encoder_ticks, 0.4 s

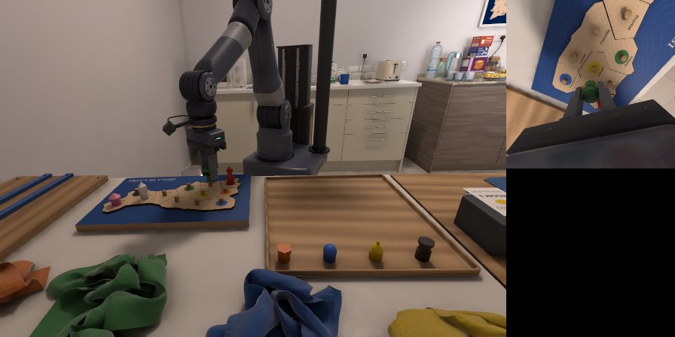R joints 2 26 95 0 59 15, 464 -12 894, 0 1 -100, -29 -96 -1, 29. Torso joints 421. Base. Camera 944 394 1170, -80 -45 -40, -47 88 -4
2071,2342,3133,2053,2717,2215,29,421,0,0,2048

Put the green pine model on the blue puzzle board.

2187,2368,3114,2048,2709,2102,0,421,0,0,2048
